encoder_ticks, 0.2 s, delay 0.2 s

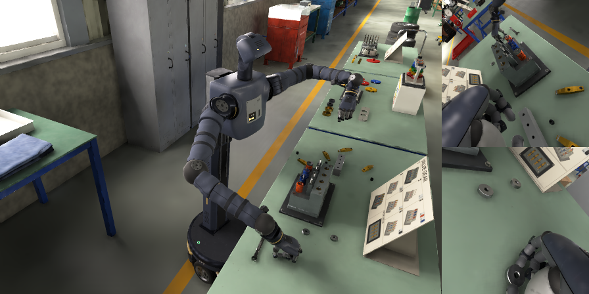R joints 52 61 -67 71 105 -46 -49, 577 -396 845, 0 0 -100, 73 68 0, 14, tips 17 26 106, 17 66 107, 6 44 72, -10 40 64, -21 39 58. L joints 112 85 -104 103 126 -79 -61, 420 370 1088, 0 0 -100, -21 98 0, 11, tips 18 -29 106, 17 -66 108, 7 -44 74, -9 -41 66, -21 -39 59. Torso joints 730. Base. Camera 883 -1178 1823, -54 66 -53, 76 65 3
2641,2741,1289,2860,3238,1523,1494,14,17,26,106,17,66,107,6,44,72,-10,40,64,-21,39,58,3319,3017,866,3223,3480,1154,1353,11,18,-29,106,17,-66,108,7,-44,74,-9,-41,66,-21,-39,59,730,0,0,2048

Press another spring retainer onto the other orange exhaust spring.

2674,2798,1259,3017,3106,1562,1754,0,17,29,105,18,61,106,6,44,68,-10,40,60,-20,40,55,3319,3018,866,3224,3480,1153,1352,11,18,-29,106,17,-66,108,7,-44,74,-10,-40,65,-21,-39,59,730,0,0,2048
